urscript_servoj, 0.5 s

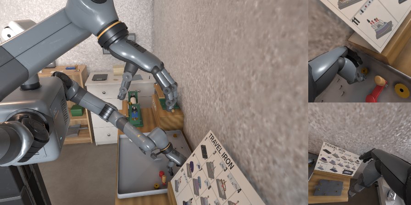R joints 38 122 11 120 111 -97 62, 412 -331 590, 0 0 -100, 91 -42 0, 96, tips 17 -13 122, 29 106 123, 6 107 125, -18 107 121. L joints 46 16 -62 80 23 -59 44, 606 -89 51, 0 0 -100, -89 46 0, 32, tips 16 -22 124, 26 -70 125, 6 -71 125, -13 -41 67. Torso joints 755. Base. Camera 339 -730 775, 20 88 -44, 97 -22 1
servoj([0.6700, 2.1270, 0.1867, 2.0876, 1.9318, -1.6854, 1.0747]) # right
rq_move(0) # right
set_thumb([0.017, -0.013, 0.122]) # right
set_index([0.029, 0.106, 0.123]) # right
set_middle([0.006, 0.107, 0.125]) # right
set_ring([-0.018, 0.107, 0.121]) # right
servoj([0.8005, 0.2779, -1.0745, 1.3963, 0.3968, -1.0327, 0.7747]) # left
rq_move(171) # left
set_thumb([0.016, -0.022, 0.124]) # left
set_index([0.026, -0.070, 0.125]) # left
set_middle([0.006, -0.071, 0.125]) # left
set_ring([-0.013, -0.041, 0.067]) # left
set_torso([0.755])
set_base([0.000, 0.000, 0.0000])

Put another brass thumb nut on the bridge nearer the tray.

servoj([0.6710, 2.1265, 0.1861, 2.0881, 1.9316, -1.6861, 1.0750]) # right
servoj([0.7801, 0.2497, -1.0953, 1.3196, 0.3691, -0.9655, 0.7767]) # left
set_thumb([0.016, -0.022, 0.123]) # left
set_index([0.026, -0.071, 0.125]) # left
set_ring([-0.013, -0.040, 0.066]) # left
set_base([0.000, 0.000, -0.0005])
